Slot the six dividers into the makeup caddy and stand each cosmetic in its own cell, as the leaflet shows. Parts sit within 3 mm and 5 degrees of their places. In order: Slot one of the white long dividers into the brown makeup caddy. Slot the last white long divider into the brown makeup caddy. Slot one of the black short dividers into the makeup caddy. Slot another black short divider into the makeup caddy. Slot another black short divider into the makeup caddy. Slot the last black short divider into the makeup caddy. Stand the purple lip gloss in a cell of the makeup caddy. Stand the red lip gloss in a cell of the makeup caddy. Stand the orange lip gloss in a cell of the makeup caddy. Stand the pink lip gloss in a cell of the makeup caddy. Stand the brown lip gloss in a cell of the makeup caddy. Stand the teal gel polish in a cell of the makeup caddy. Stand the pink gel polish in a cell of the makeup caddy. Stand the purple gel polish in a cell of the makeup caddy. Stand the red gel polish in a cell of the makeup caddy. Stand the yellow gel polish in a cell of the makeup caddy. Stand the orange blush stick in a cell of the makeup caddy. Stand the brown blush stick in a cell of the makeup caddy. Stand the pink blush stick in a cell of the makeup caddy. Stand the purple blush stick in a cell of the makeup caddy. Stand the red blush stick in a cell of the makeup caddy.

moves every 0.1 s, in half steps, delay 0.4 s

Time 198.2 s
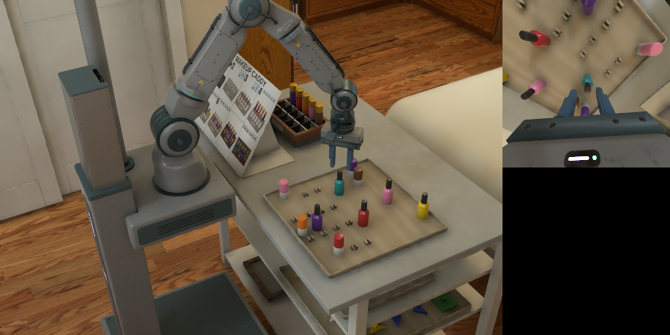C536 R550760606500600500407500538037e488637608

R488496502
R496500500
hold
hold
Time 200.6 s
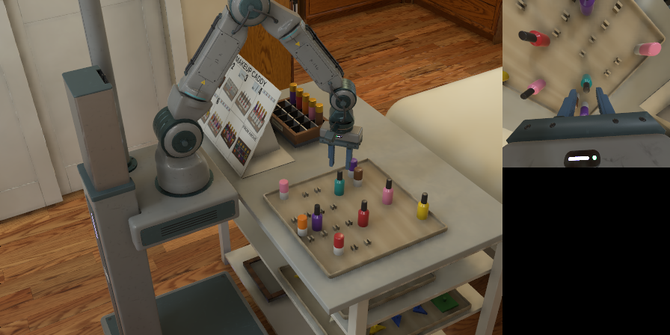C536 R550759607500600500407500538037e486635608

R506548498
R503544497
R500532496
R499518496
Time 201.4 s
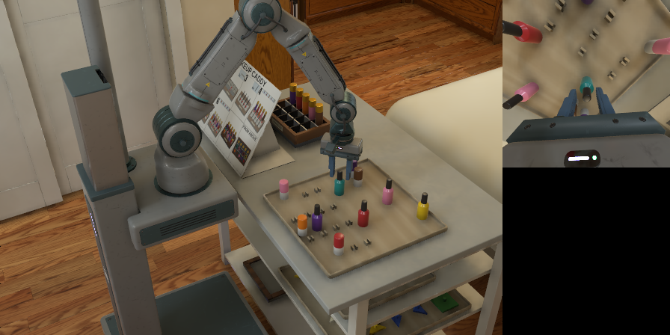C536 R550770608500600500407500538037e494641609

hold
hold
hold
hold
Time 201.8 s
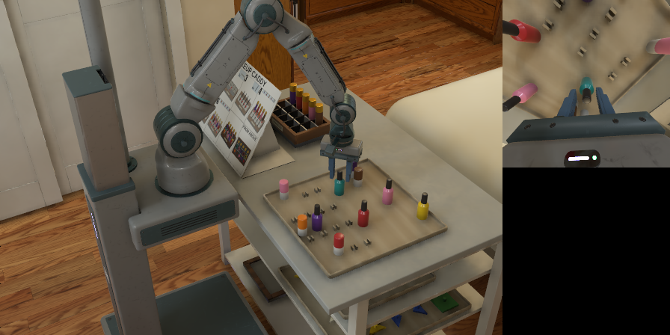C536 R550771608500600500407500538037e494641610

hold
R499490498
R497474499
R497448503e482492515
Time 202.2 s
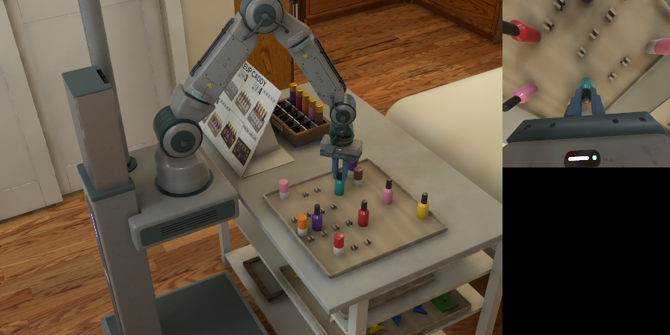C536 R550771608500600500407500538015e494641610

R493426511e470484516
R488416535e460478519
R479420557e461480526
R471444582e470492535
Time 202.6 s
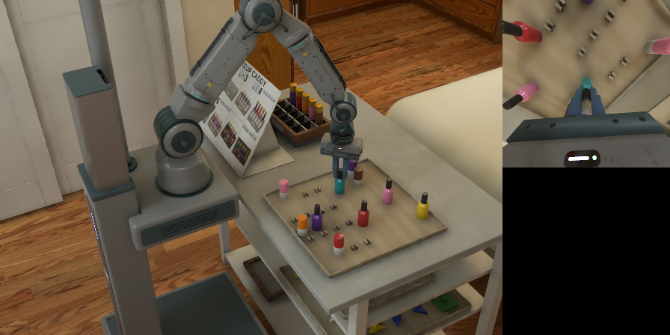C536 R550769608500600500407500538015e492640609

R467466594e481502541
R464484603e492510548
R464490603e498514550
R466494603e500518551
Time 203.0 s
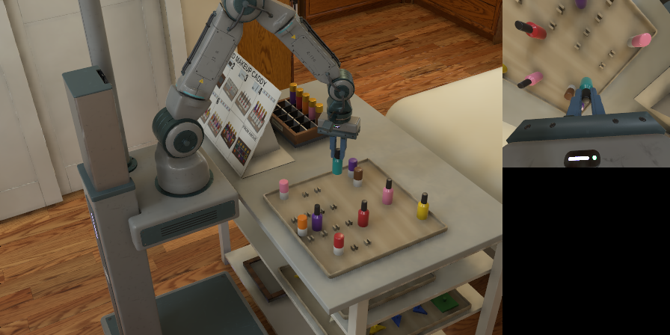C536 R548753614500600500407500538015e480632611

R468496602e500520551
R470494601503498501500e499520554
R471496599
R473496598
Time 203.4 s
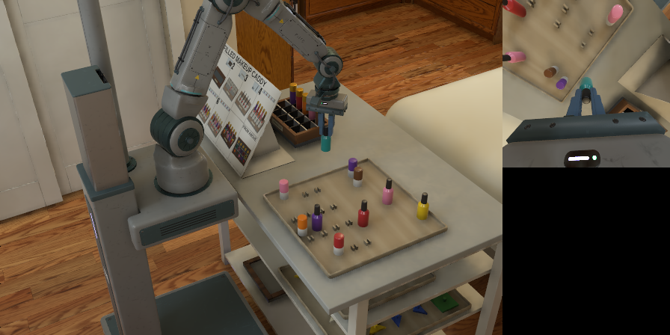C536 R541748635500600499407501538015e473631617

R476496595
R482498593
R477496597
R465492605
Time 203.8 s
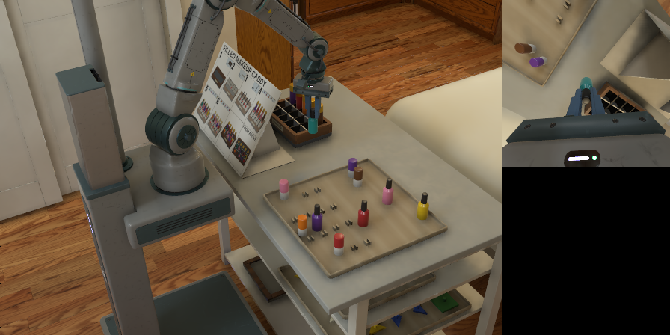C536 R533746658501600500407501537015e471633625

R461490607
R462492602
R467494600
R470494601
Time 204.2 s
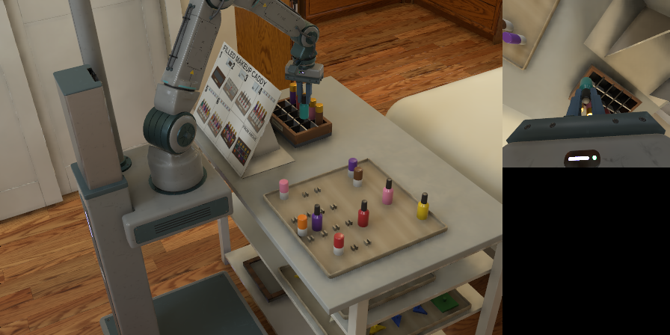C536 R529745678500600500407500537015e470636633

R466494603500498500500
R470494590e480554576
R476496571
R485496546
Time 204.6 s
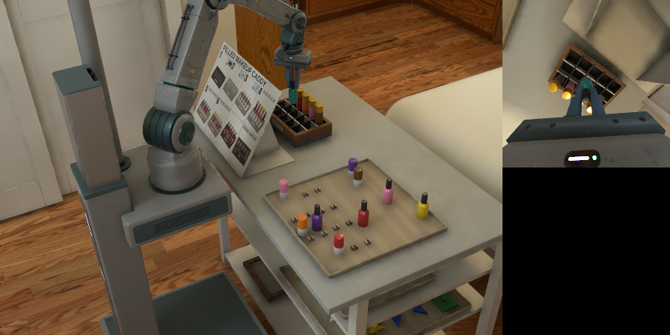C536 R521743700500600500407500537015e468640642

R491500527
hold
hold
hold
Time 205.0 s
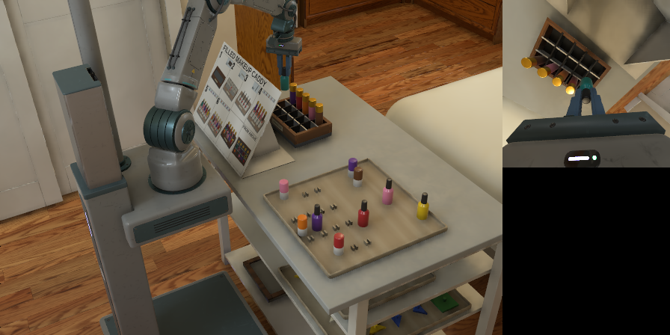C536 R515741719500600499407500536015e465647652

hold
R501500497
hold
hold
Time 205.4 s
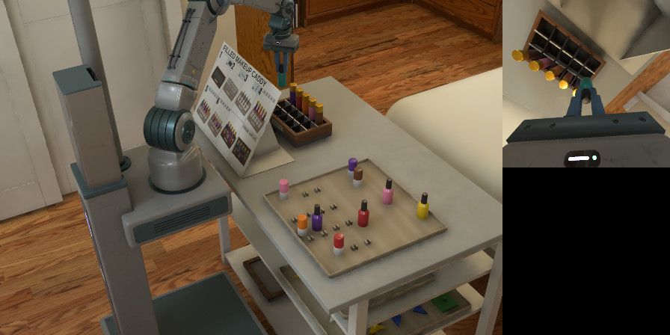C536 R514741723500600500407500536015e465649654

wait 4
R505502496
hold
hold
hold
R500510496
R502524495
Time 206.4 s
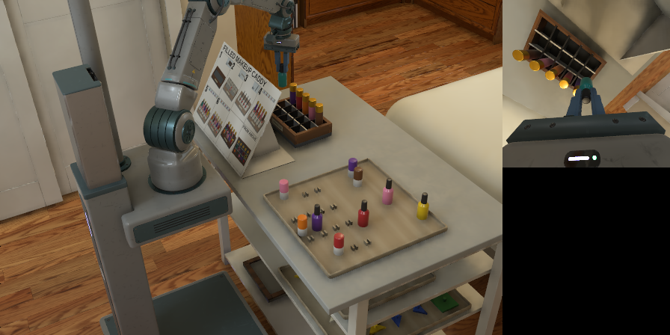C536 R514741723500600500407500536015e465649654

R503546497
R505562496
R503576497
R503580497
R501574497
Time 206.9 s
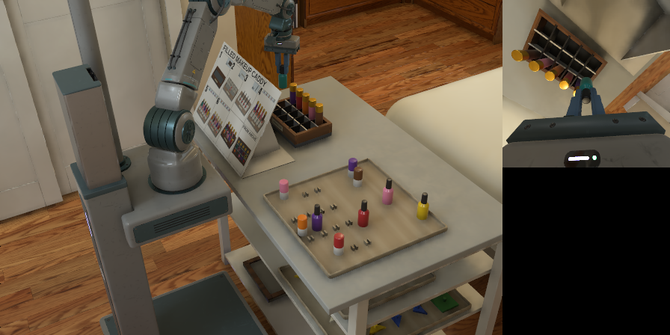C536 R514743723500600500407500536015e466649654

R501564497
R500544496
R500526496
hold
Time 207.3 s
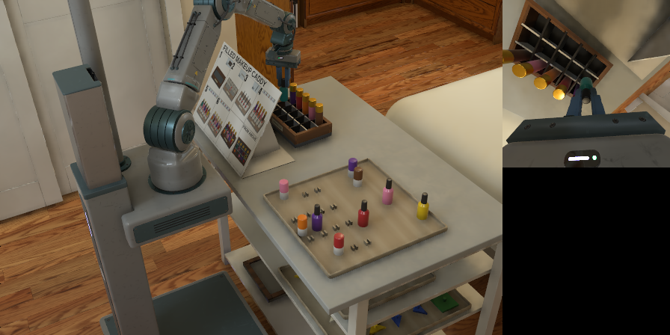C536 R515757723500600500407500536015e469655658

hold
R500500496501500502500
hold
hold
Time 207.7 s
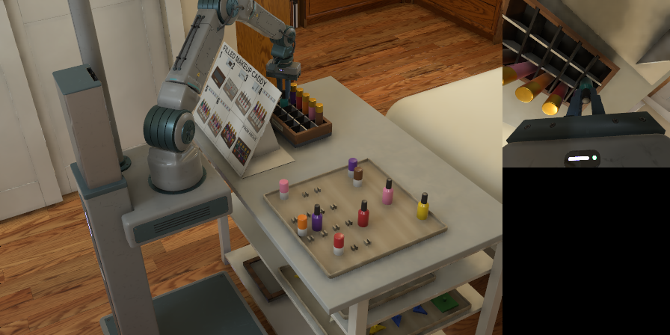C536 R515767723500600500407500536015e470659661

R499504498
R497506499
R497510499
R499510496500500500510
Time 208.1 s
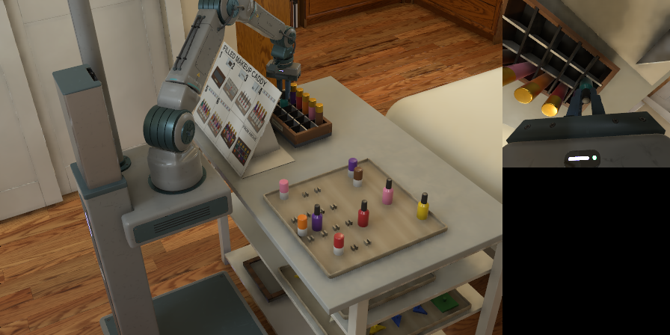C536 R515767723500600500407500536015e471659661

R500508496500500500509
hold
hold
R501498497
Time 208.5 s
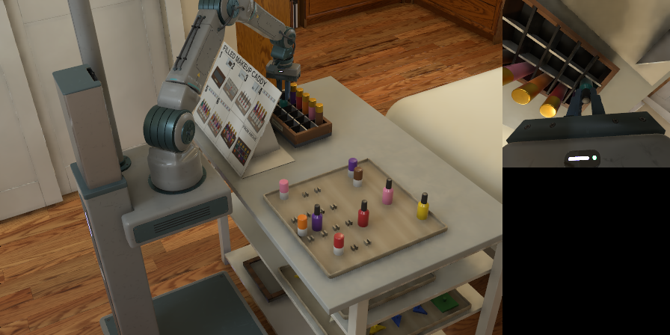C536 R515768723500600500407500536015e471659661

R501488497
R501472497
R502446495
R505422490
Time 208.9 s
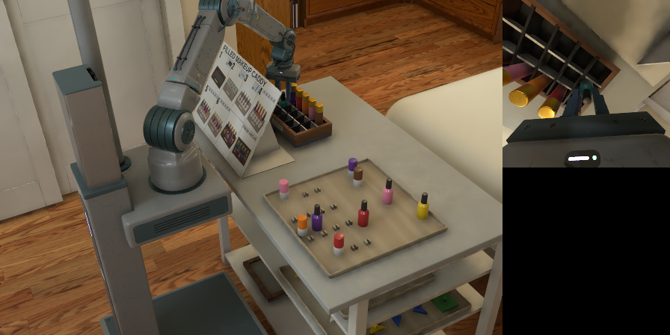C536 R515769723500600500407500536024e471660661

R515412471e475478490
R528420449500500500512
R541448427
R553476409
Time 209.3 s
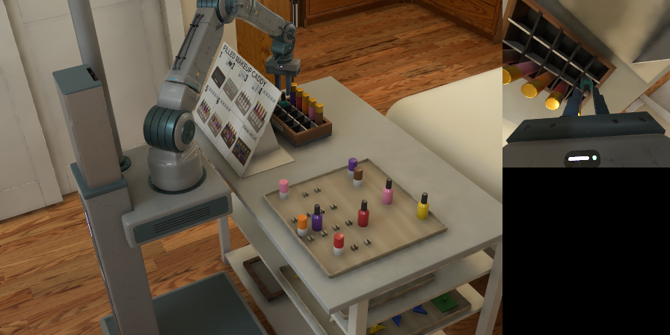C536 R515761723500600500407500536024e470657659

R556500400
R557510397
R557512397
R556514395500502500500
